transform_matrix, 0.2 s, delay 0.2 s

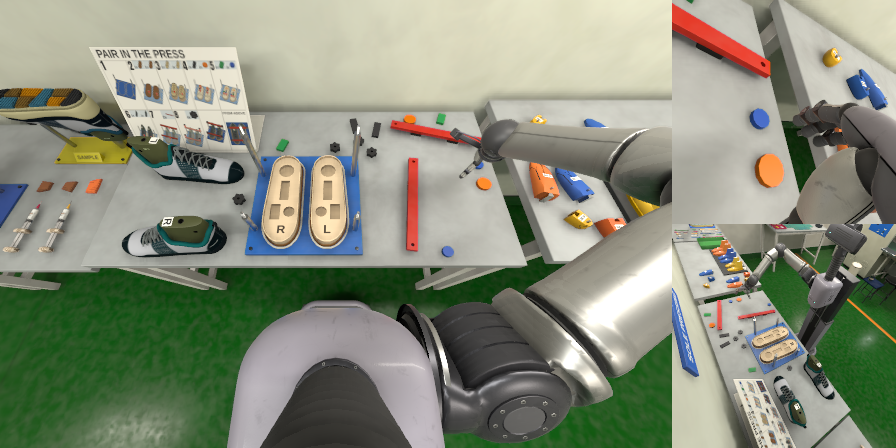R 528 -401 920, 1 1 -100, 65 -76 -1, 81, tips 13 -22 96, 18 100 97, 3 101 98, -11 101 95. Base. Head 0 66. Camera 110 -2 1442, 41 0 -91, 0 -100 0
matrix: 0.763 0.646 0.009 0.528 0.646 -0.763 0.014 -0.401 0.016 -0.005 -1.000 0.920; gripper: 0.081; thumb: 0.013 -0.022 0.096; index: 0.018 0.100 0.097; middle: 0.003 0.101 0.098; ring: -0.011 0.101 0.095
base: 0.000 0.000 0.000
head: 0.000 1.151

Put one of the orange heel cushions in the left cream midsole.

matrix: 0.629 0.777 0.001 0.540 0.777 -0.629 0.007 -0.499 0.007 -0.004 -1.000 0.869; index: 0.018 0.101 0.097; middle: 0.003 0.102 0.098
head: 0.002 1.150
